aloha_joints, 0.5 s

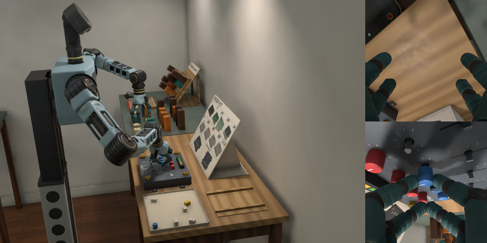R joints 35 47 -71 117 -132 51 89, 387 -37 77, 22 52 -83, -92 39 0, 12, tips 19 -15 130, 19 14 131, -19 6 128, -19 -6 128. L joints 86 91 -106 132 76 -75 -84, 329 333 156, 0 0 -100, 60 80 0, 80, tips 19 48 131, 19 -48 131, -19 -47 131, -19 47 131. Torso joints 832. Base. Camera 181 -1826 902, 16 93 -34, 98 -18 -4
[1.502, 1.586, -1.849, 2.299, 1.335, -1.309, -1.465, 0.72, 0.019, 0.048, 0.131, 0.019, -0.048, 0.131, -0.019, -0.047, 0.131, -0.019, 0.047, 0.131, 0.607, 0.822, -1.245, 2.047, -2.300, 0.883, 1.547, 0.11, 0.019, -0.015, 0.130, 0.019, 0.014, 0.131, -0.019, 0.006, 0.128, -0.019, -0.006, 0.128, 0.832, 0.000, 0.000, 0.000]

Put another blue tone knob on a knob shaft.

[1.502, 1.586, -1.849, 2.299, 1.335, -1.309, -1.465, 0.72, 0.019, 0.048, 0.131, 0.019, -0.048, 0.131, -0.019, -0.048, 0.131, -0.019, 0.048, 0.131, 0.600, 0.818, -1.248, 2.036, -2.306, 0.872, 1.541, 0.00, 0.019, -0.005, 0.127, 0.020, -0.003, 0.125, -0.019, 0.000, 0.124, -0.019, 0.001, 0.124, 0.832, 0.000, 0.000, 0.000]
